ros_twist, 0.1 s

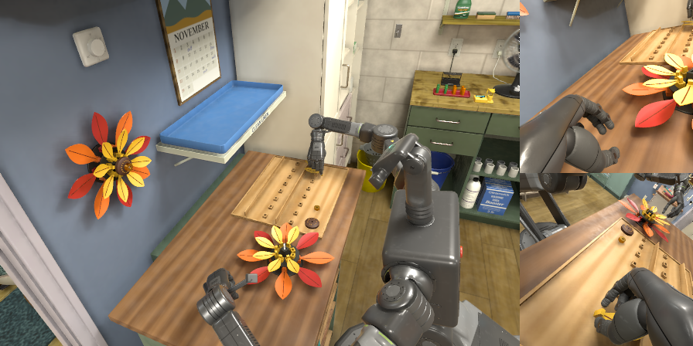R 473 -487 38, -11 -5 -99, -16 99 -4, 7, tips 15 31 124, 16 63 126, 6 44 74, -10 40 66, -21 40 59. L 533 248 63, -8 -37 -93, -78 60 -17, 26, tips 15 -26 124, 24 -68 126, 6 -67 125, -10 -40 66, -21 -39 60. Base. Camera 145 752 920, 38 -73 -57, -90 -42 -6

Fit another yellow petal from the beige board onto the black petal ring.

right_twist: {linear: {x: 0.000, y: 0.000, z: 0.000}, angular: {x: 0.00, y: 0.00, z: 0.00}}
right_gripper: {position: 0.005}
right_thumb: {thumb_x: 0.001, thumb_y: 0.024, thumb_z: 0.000}
right_index: {index_x: 0.000, index_y: -0.029, index_z: 0.000}
right_middle: {middle_x: 0.000, middle_y: 0.000, middle_z: 0.000}
right_ring: {ring_x: 0.000, ring_y: 0.000, ring_z: 0.000}
right_little: {little_x: 0.000, little_y: 0.000, little_z: 0.000}
left_twist: {linear: {x: 0.000, y: 0.000, z: 0.000}, angular: {x: 0.00, y: 0.00, z: 0.00}}
left_gripper: {position: 0.026}
left_thumb: {thumb_x: 0.000, thumb_y: 0.000, thumb_z: 0.000}
left_index: {index_x: 0.000, index_y: 0.000, index_z: 0.000}
left_middle: {middle_x: 0.000, middle_y: 0.000, middle_z: 0.000}
left_ring: {ring_x: 0.000, ring_y: 0.000, ring_z: 0.000}
left_little: {little_x: 0.000, little_y: 0.000, little_z: 0.000}
cmd_vel: {linear: {x: 0.000, y: 0.000}, angular: {z: 0.00}}
